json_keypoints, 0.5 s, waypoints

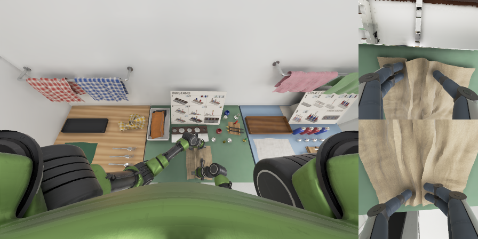R 144 -144 16, 0 0 -100, 0 -100 0, 24, tips 0 -21 144, 12 19 145, -12 20 145. L 329 -134 18, 0 0 -100, 0 -100 0, 59, tips 0 39 146, 12 -38 147, -12 -37 147. Base. Head 0 63. Camera 93 -1 960, 46 0 -89, 0 -100 0
{"right": {"points": [144.1, -143.9, 135.9, 143.8, -122.5, 15.9, 143.8, -166.0, 16.0], "thumb": [0.0, -21.4, 144.3], "index": [11.5, 18.9, 145.3], "middle": [-11.5, 19.5, 145.3]}, "left": {"points": [329.0, -134.5, 137.6, 329.3, -173.7, 17.5, 329.7, -94.7, 17.7], "thumb": [0.0, 38.7, 145.5], "index": [11.5, -38.1, 146.9], "middle": [-11.5, -36.8, 146.7]}, "base": [0.0, 0.0, 0.000], "head": [0.002, 1.093]}

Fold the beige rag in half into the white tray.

{"right": {"points": [143.9, -143.6, 133.9, 143.5, -103.4, 13.9, 143.6, -184.0, 13.9], "thumb": [0.0, -39.3, 144.9], "index": [11.5, 39.5, 146.5], "middle": [-11.5, 38.9, 146.4]}, "left": {"points": [328.8, -132.3, 134.9, 328.7, -146.8, 15.0, 328.8, -118.1, 14.9], "thumb": [0.0, 11.6, 138.4], "index": [11.5, -15.5, 142.5], "middle": [-11.5, -14.5, 142.7]}}
